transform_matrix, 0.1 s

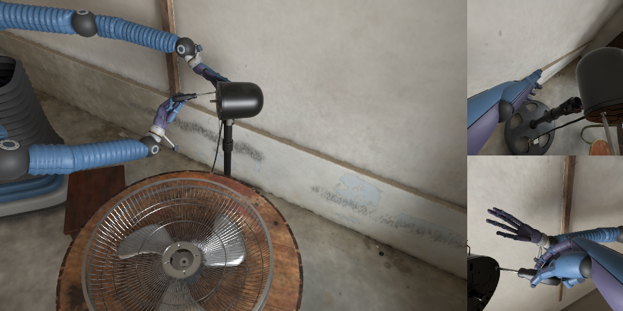R 916 -415 804, 73 -1 69, 5 100 -4, 16, tips 15 25 144, 24 53 142, 6 60 142, -9 35 58. L 1046 -358 762, -11 -87 -49, -88 -15 45, 5, tips 62 -120 84, 26 -137 132, -5 -143 138, -21 -132 135. Camera 765 -1476 1616, 23 65 -73, 96 -29 5
right matrix: 0.687 0.047 0.725 0.916 -0.061 0.998 -0.007 -0.415 -0.724 -0.040 0.689 0.804; gripper: 0.016; thumb: 0.015 0.025 0.144; index: 0.024 0.053 0.142; middle: 0.006 0.060 0.142; ring: -0.009 0.035 0.058
left matrix: 0.464 -0.880 -0.106 1.046 -0.479 -0.148 -0.865 -0.358 0.745 0.452 -0.490 0.762; gripper: 0.005; thumb: 0.062 -0.120 0.084; index: 0.026 -0.137 0.132; middle: -0.005 -0.143 0.138; ring: -0.021 -0.132 0.135

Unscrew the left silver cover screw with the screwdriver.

right matrix: 0.687 0.047 0.725 0.916 -0.060 0.998 -0.008 -0.414 -0.725 -0.038 0.688 0.805; gripper: 0.002; thumb: 0.016 0.051 0.142; index: 0.022 0.044 0.139; middle: 0.006 0.044 0.134; ring: -0.009 0.035 0.059
left matrix: 0.463 -0.880 -0.106 1.046 -0.479 -0.148 -0.865 -0.358 0.745 0.451 -0.490 0.763; thumb: 0.062 -0.121 0.084; ring: -0.021 -0.133 0.135
